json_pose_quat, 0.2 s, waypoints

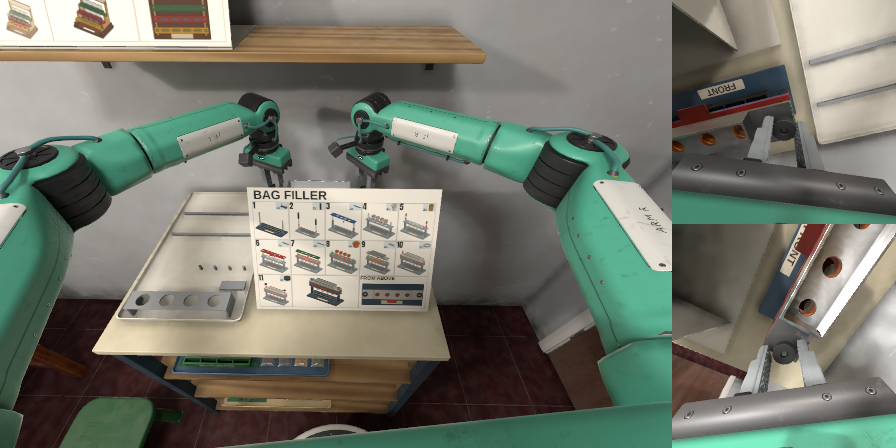R 715 -133 163, 0 0 -100, 85 53 0, 32. L 744 115 161, 0 0 -100, 52 86 0, 26. Base. Camera 139 -7 630, 69 -6 -72, -8 -100 0
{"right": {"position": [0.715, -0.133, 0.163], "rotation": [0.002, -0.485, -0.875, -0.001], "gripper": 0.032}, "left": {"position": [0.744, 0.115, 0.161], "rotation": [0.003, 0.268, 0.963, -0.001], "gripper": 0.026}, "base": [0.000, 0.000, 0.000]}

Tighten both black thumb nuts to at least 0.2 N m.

{"right": {"position": [0.715, -0.132, 0.163], "gripper": 0.000}, "left": {"position": [0.742, 0.116, 0.161], "rotation": [0.001, 0.265, 0.964, 0.000], "gripper": 0.000}}
